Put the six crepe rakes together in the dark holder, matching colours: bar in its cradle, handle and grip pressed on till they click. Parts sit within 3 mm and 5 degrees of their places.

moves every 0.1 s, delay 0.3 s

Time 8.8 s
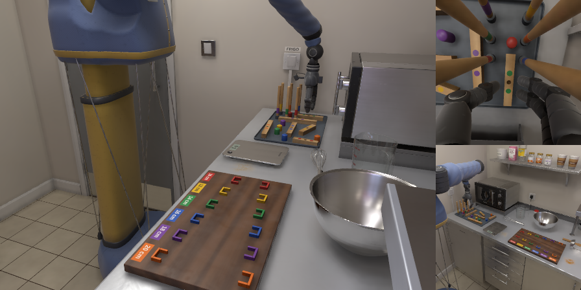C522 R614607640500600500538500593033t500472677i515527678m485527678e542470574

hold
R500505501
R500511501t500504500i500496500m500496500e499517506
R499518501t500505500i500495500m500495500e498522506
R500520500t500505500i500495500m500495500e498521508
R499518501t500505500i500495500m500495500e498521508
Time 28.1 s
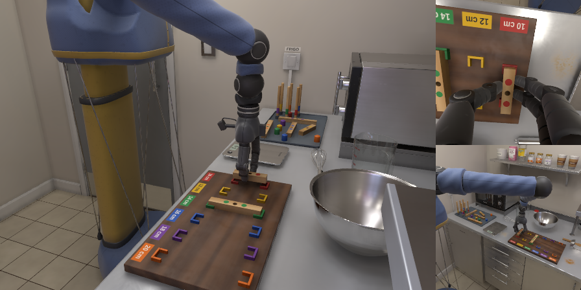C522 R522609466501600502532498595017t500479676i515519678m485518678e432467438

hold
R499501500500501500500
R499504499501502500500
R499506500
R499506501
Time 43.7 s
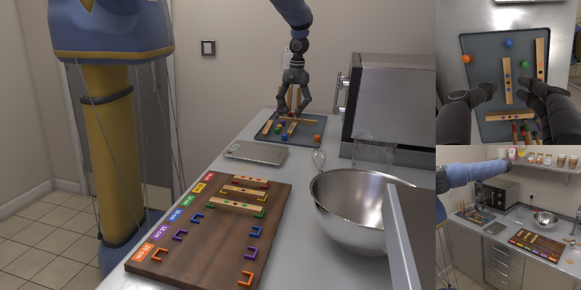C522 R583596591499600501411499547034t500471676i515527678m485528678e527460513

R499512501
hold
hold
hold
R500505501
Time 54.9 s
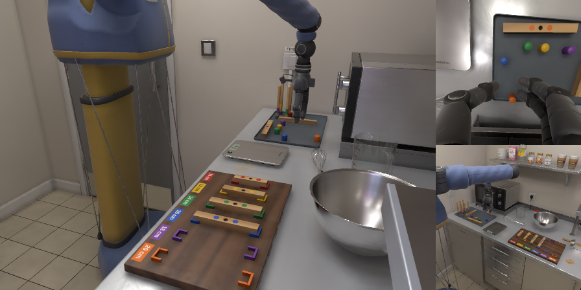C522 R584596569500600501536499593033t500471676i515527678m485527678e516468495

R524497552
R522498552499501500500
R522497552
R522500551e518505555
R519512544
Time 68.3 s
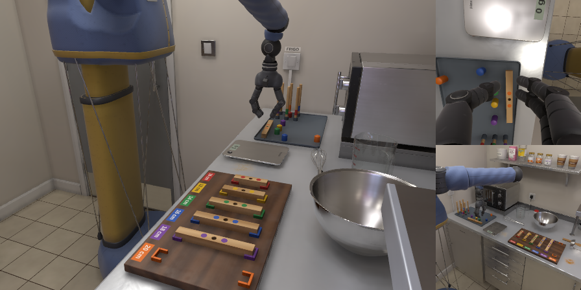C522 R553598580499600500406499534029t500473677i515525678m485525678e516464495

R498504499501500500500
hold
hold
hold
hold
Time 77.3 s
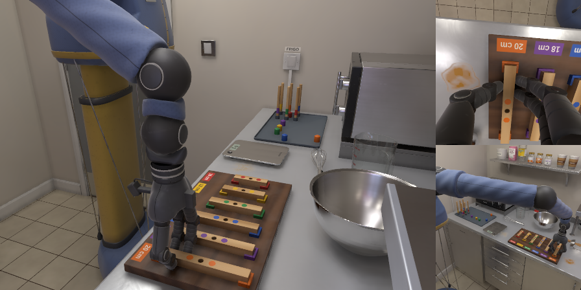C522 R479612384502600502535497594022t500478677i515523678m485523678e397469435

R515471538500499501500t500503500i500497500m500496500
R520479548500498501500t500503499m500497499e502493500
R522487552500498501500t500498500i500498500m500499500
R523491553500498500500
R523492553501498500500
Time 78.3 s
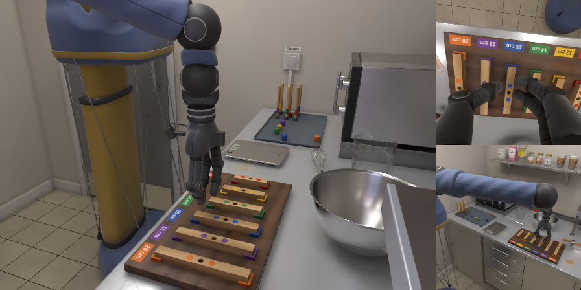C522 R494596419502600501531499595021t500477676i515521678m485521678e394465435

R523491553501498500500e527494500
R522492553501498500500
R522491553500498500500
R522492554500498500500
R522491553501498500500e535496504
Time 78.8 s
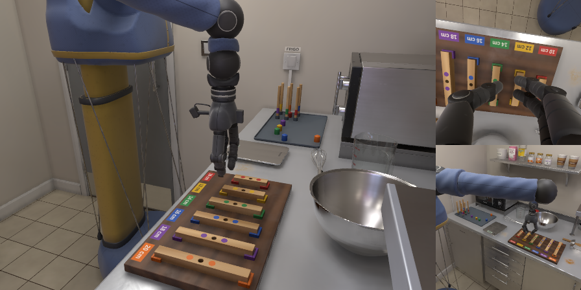C522 R506592446501600501528499596021t500477676i515521678m485521678e406463435

R522491553501498500500e539495506
R522491553500498500500e539495506
R522492553500498500500
R522492553500498500500
R522493554500498500500e543499511
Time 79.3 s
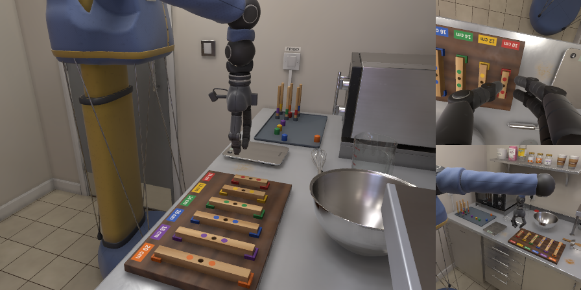C522 R518588473501600501525499597021t500477676i515521678m485521678e424461437

R522492554e545498514
R522491553500498500500e544497515
R522491553e547497519
R522491553500498500500e546498520
R522491553501498500500e546497523
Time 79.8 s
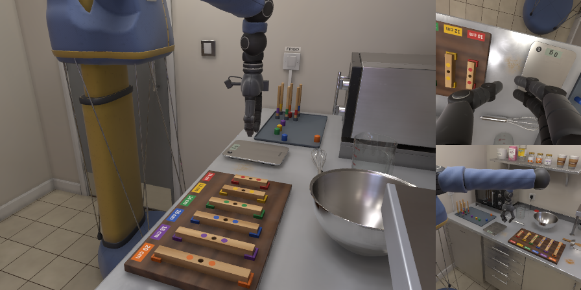C522 R530585504501600499522500598021t500477676i515521678m485521678e452459444

R522493553501498500500
R522492553500498500500
R522493553500498500500
R522492554500498500500e544494531
R522491554500498500500e547481539
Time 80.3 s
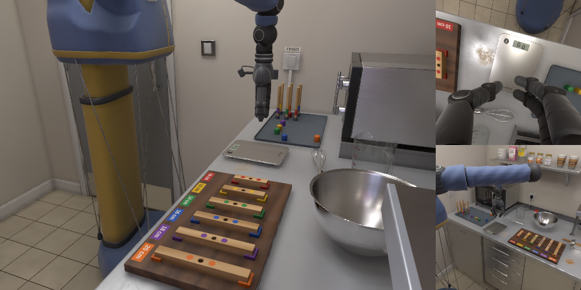C522 R541581528501600500518500598021t500477676i515521678m485521678e473457454

R522491553500498500500e544480540
R522492553500498500500e540490539
R521492553500498500500e537498538
R522491552500498500500e535500539
R522492553500498500500e534489543
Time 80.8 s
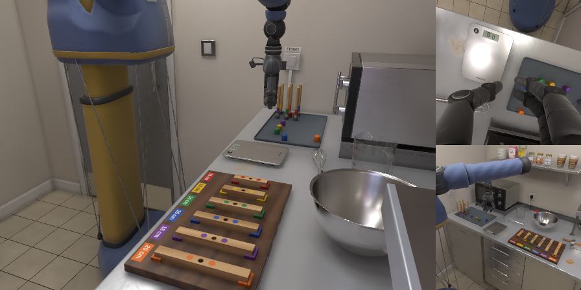C522 R553578556500600499515501599021t500477676i515521678m485521678e498451474

R522492553500498500500e533480548
R522491553500498499500e530486547
R521492553500498499500e527496545
R521492553500498500500e525501544
R522492553500498500500e524502547
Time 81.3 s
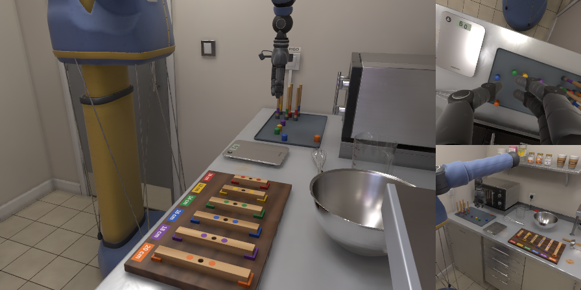C522 R564574583499600499511501599021t500477676i515521678m485521678e517445498

R522492553500498499500e522502548
R522492553500498499500m500501500e520502548
R522492553500498500500e518501549
R522492553500498500500e516492556
R522492553500498499500e513485560
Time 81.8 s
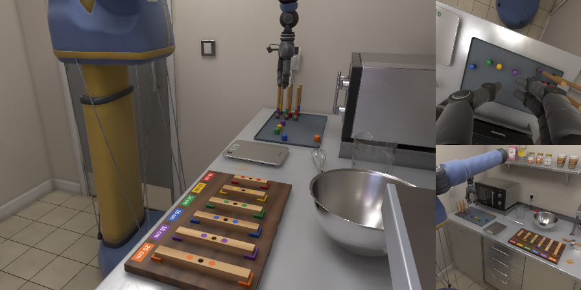C522 R577571613500600498507502600021t500477676i515521678m485521678e532444529

R522491554500498499500e511490559
R521494552500498499500e510502556
R520500549500498499500e508508553
R517508543
R511514527
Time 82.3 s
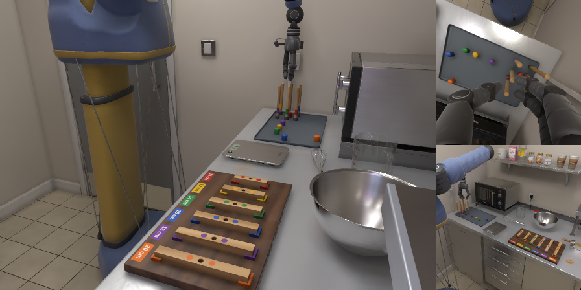C522 R589567641499600498504503600021t500477676i515521678m485521678e539439559

R504517511
R500511501
R498503499
hold
hold
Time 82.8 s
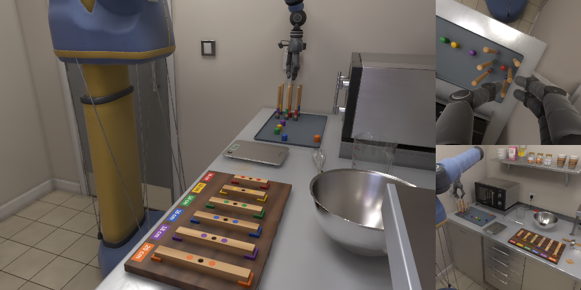C522 R595572656499600497503503600021t500477676i515521678m485521678e540445573

hold
hold
R499500500
R498500499
hold
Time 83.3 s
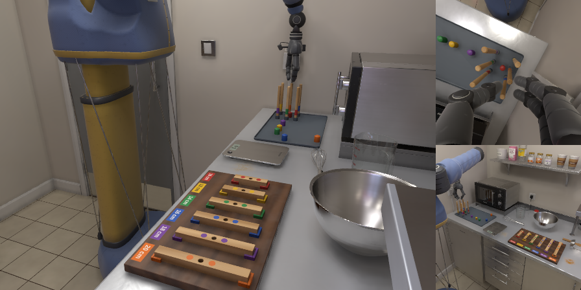C522 R595573656500600498502502600021t500477676i515521678m485521678e540445573

hold
hold
R499507500
R499518500500499500500
R499534500
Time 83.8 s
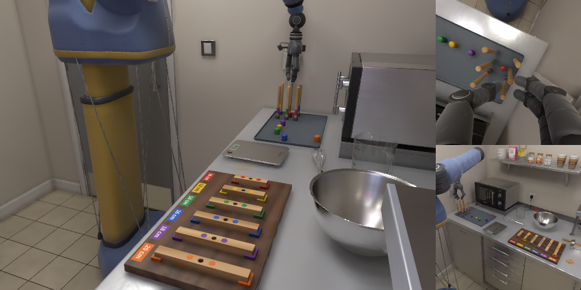C522 R595573656500600498502502600021t500477676i515521678m485521678e540445572

R499546500e503532508
R499553500e502535512
R499552500t500503500i500496500m500496500
R498543501t500504500
R498531500i500496500m500496500
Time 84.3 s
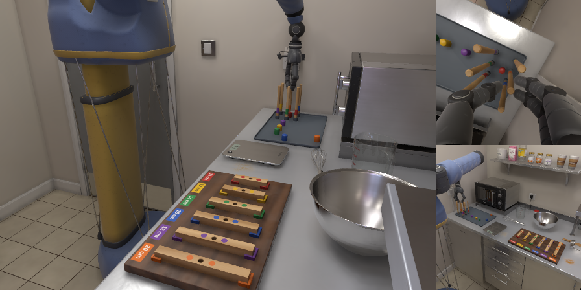C522 R595587655499600498502502600021t500477676i515521678m485521678e541454574

R499520500t500504500i500496500m500496500
R499512500t500504500i500496500m500496500
R499505500t500504500i500496500m500496500
Rt500504500i500495500m500495500
Rt500504500i500495500m500495500
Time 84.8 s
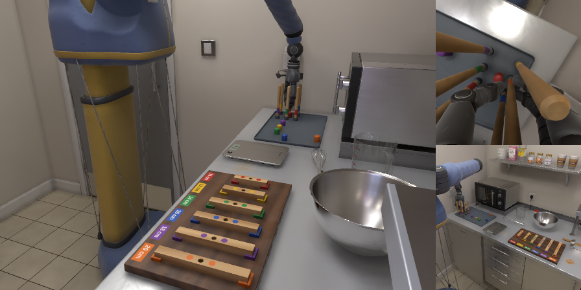C522 R595607655499600498502502600013t500481676i515517678m485517678e542468577

Rt500504500i500495500m500495500
Rt500504500i500495500m500501500
Rt500501499i500499499m500499499
R499500500t500503498i500497498m500497498
R499494500t500506497i500495497m500494498
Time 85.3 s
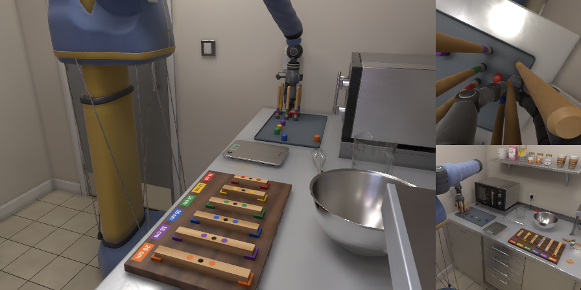C522 R595608655500600498502502600001t500488677i515510679m485512678e542469577

R499483500
R499465500
R498450501m500495498e500467496
R498443500e498462496
R498442500e498464495
R495445493t500506498e496466486
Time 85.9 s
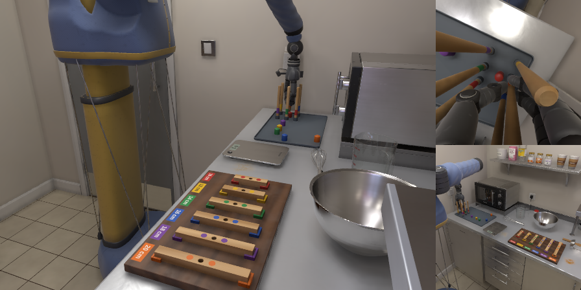C522 R595599655500600498502502600000t500489676i515509677m485510677e542461575

R495443485
R488456472
R484465461
R481478452e490482451
R479487448e488485449
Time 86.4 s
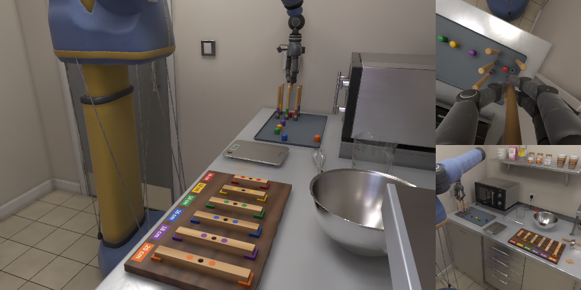C522 R594573652501600498502502600000t500489676i515509677m485509677e540444568

R478493447
R479494448
R479495448
R479495448e481493452
R479495449e479492454
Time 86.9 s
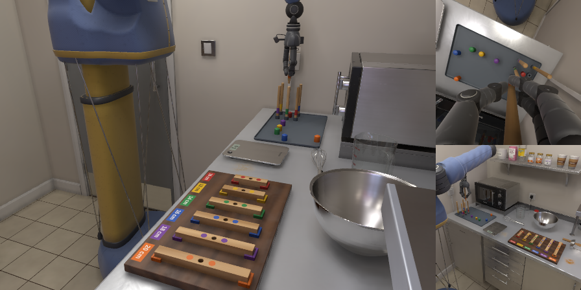C522 R585562628501600498502502600000t500489676i515509677m485509677e534434542

R479495449e477494453
R478497448e476497454
R479498448e474498454
R479500448e473499457
R479501448e471500457
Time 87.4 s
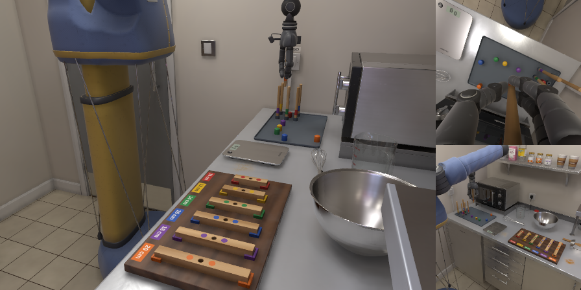C522 R573560597500600498502502600000t500489676i515509677m485509677e521429510

R479502449e470501459
R479503449e468503459
R479505449e467504461
R479506449e466506462
R479506449e464505463
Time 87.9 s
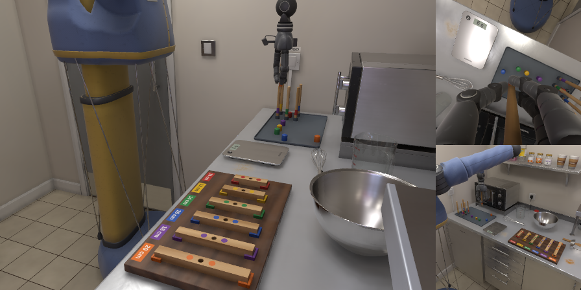C522 R564560571500600498502502600000t500489676i515509677m485509677e508428492

R480506449e463505465
R479505449e461505466
R479505449e460507467
R479505449e460508469
R479506449e459508471
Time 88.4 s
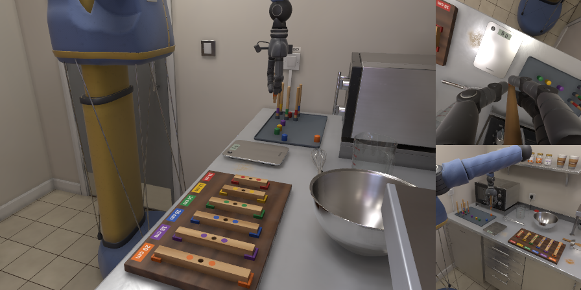C522 R553564544500600498501502600000t500489676i515509677m485509677e490430472

R479506449e458508473
R479506449
R479505449e455521473
R479505449e452524473
R479506448e455519478
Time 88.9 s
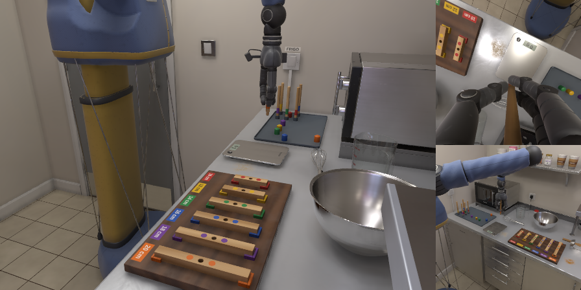C522 R543568516500600498501502600000t500489676i515509677m485509677e468433456

R480505449e459511483
R480505450e461508486
R479505450e460509487
R479506449e463511489
R479505448e463510490
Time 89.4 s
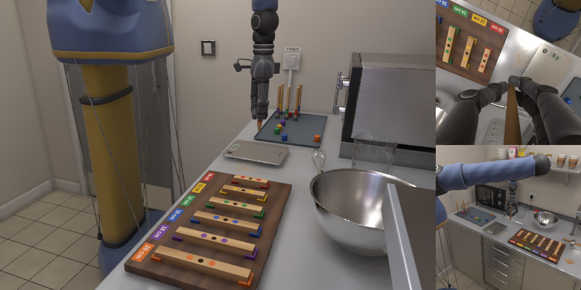C522 R533571488500600499501501600000t500489676i515509677m485509677e445442443

R479505448e465517491
R479505449e466520492
R479505449499501499500e468517494
R479505449e472511496
R479505449499500500500e477509497
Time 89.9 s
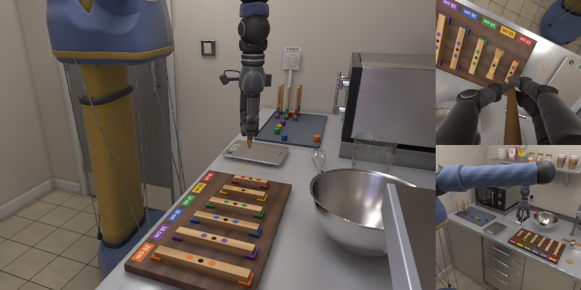C522 R522575460500600499501501600000t500489676i515509677m485509677e425448438

R480505450e481506498
R480505449e486505499
R479505449e487506499
R479505449e489511499
R479505449e491512499
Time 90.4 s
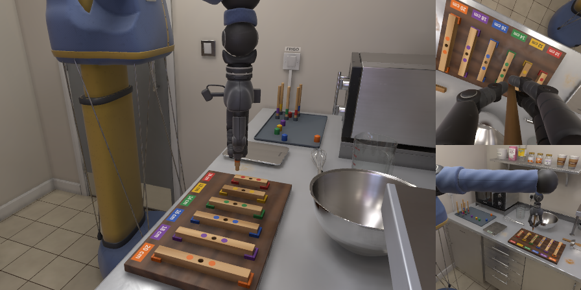C522 R512579432500600499502501600000t500489676i515509677m485509677e410453435

R479505448
R479504449
R479505449
R480507451
R483516457
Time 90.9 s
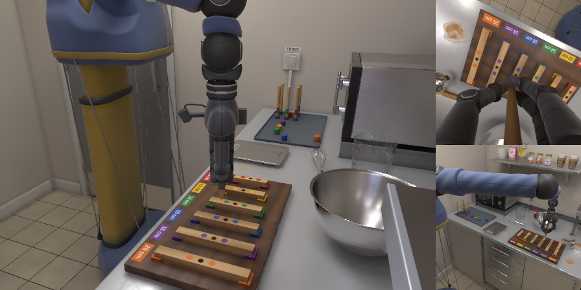C522 R501583401500600499502501600000t500489676i515509677m485509677e403458435

R486525466
R492526480
R497520493
R499510501
hold
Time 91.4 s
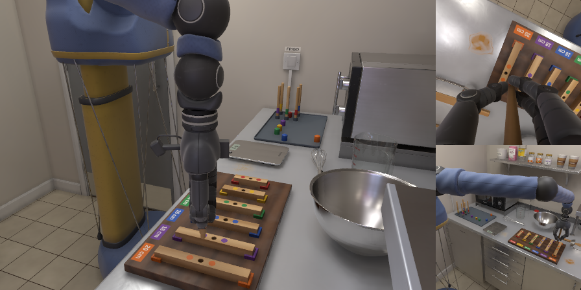C522 R492592378500600499502501600000t500489676i515509677m485509677e408462435

R499497503
hold
hold
hold
R500498502
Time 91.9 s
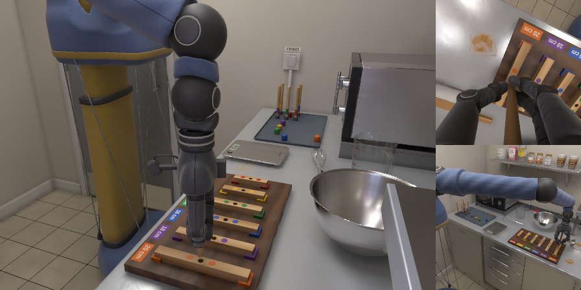C522 R492596377500600498502502600000t500489676i515509677m485509677e408463435

R501497503
hold
hold
hold
R498500501500500499500
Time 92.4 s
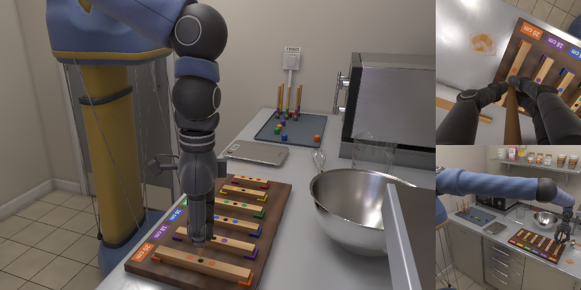C522 R492596377500600498502502600000t500489676i515509677m485509677e408463435

R498503501
R498505501499501499500
R499505501
R499506501
R499506502
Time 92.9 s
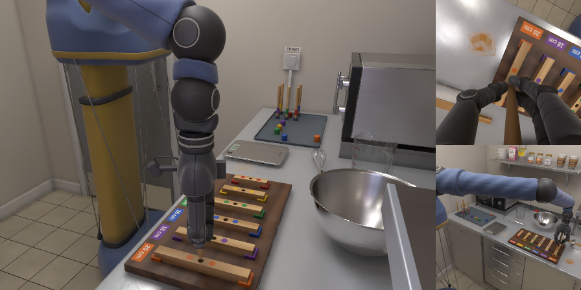C522 R492598377501600498502502600000t500489676i515509677m485509677e408463435

R499503502
hold
hold
R499498502
hold
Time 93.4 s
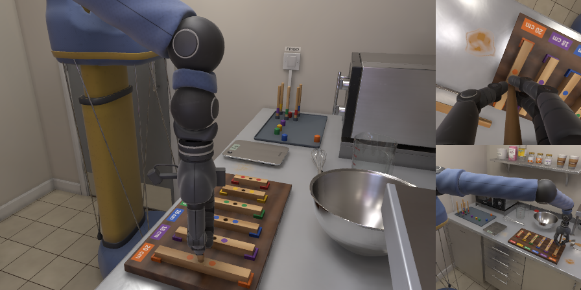C522 R492601377501600497503503600000t500489676i515509677m485509677e408465435

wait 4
R499502502
R499506502i500495499
R499509501t500501498i500500499m500500499
R499510501t500492500i500509500m500508500
R498512502t500486501i500515501m500514501
R498514502t500486502i500516502m500515502
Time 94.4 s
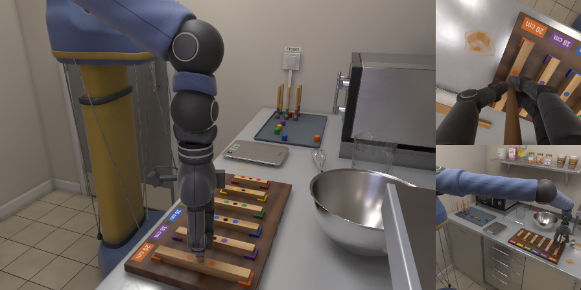C522 R492603377501600497503503600000t500489676i515508677m485509677e409465435

Rt500492501i500513501
R496514500i500504500
Rm500501500
hold
R496512501
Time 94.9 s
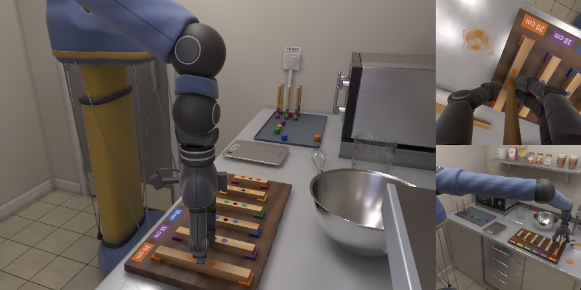C522 R493603378502600498503502600025t500476677i515523678m485523678e411466435

R496501502
R496488502
R496475502
R498462503
R498450504
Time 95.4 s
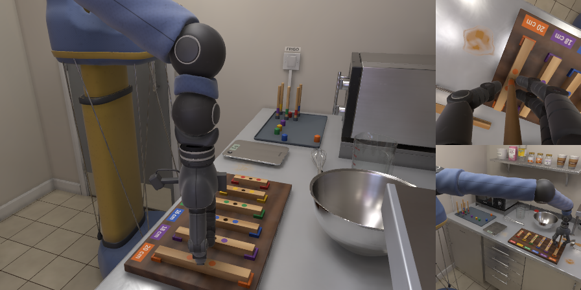C522 R493603377501600498503502600026t500475677i515524678m485524678e411466435

R499443504
R500442505
R503445509501500501500t500502500i500497500m500497500e499487500
R510456523t500503499i500499500m500498500e502487501
R516469538t500502500i500498500m500497500
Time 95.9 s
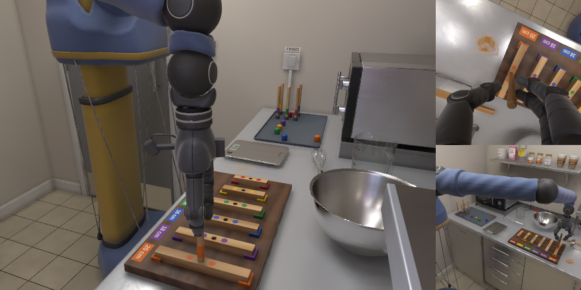C522 R492581378502600497503503600026t500475677i515524678m485524678e399460435

R520481551t500502500
R523488555t500505499i500497499m500497499
R521499555t500500501i500499500m500499500
R523499555t500499500m500501500e516495500
R522499555
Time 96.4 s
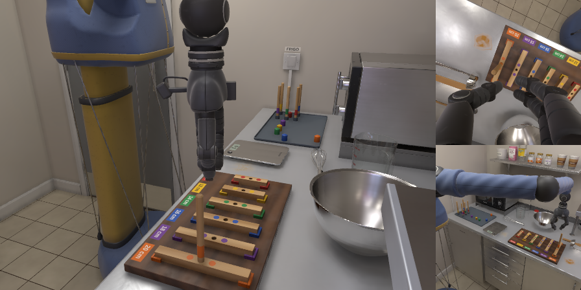C522 R498564391502600497502503600021t500478676i515522678m485521678e397457435

R523499555
R522499554
R522499554
R522499555e524494501
R522498554
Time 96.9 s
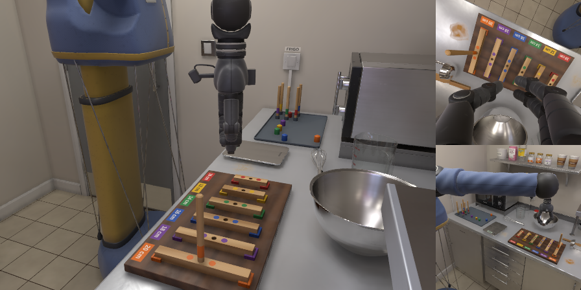C522 R509564419501600497503503600021t500478676i515521678m485521678e403455435

R522498554
R521499554
R522498554e534496505
R522498554e535494506
R522498554e537488508
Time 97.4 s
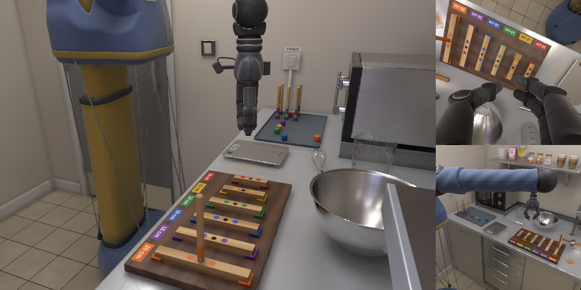C522 R521564447501600497503503600021t500478676i515521678m485521678e416452436

R522498554e539485510
R522497554e541486512
R522497554e541492513
R521497554e541496514
R521498554e541498515
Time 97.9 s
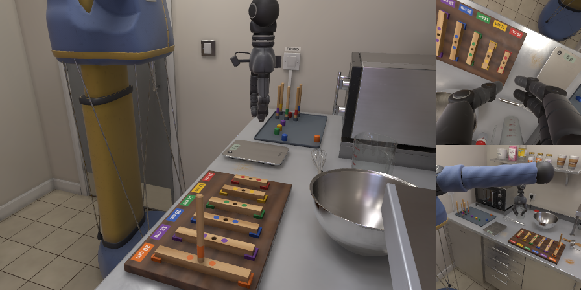C522 R532564475501600497503503600021t500478676i515521678m485521678e435447440

R521498553501500500500e542499517
R521498554e544499520
R521498554e542498521
R522497554
R522497554e543492527
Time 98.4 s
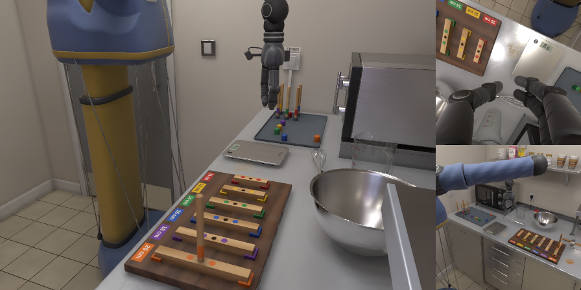C522 R545564505501600497503503600021t500478676i515521678m485521678e463442451

R522498554e545483533
R521498554e543489533
R521498554e540498532
R521498553e538502532
R522498552e538503535
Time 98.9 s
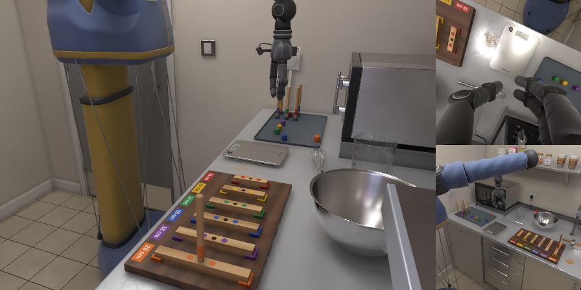C522 R555564530501600497503503600021t500478676i515521678m485521678e482438463

R522497553e536504535
R521498554e535504537
R521498554e534505539
R522498554e533505541
R522498554e531504542
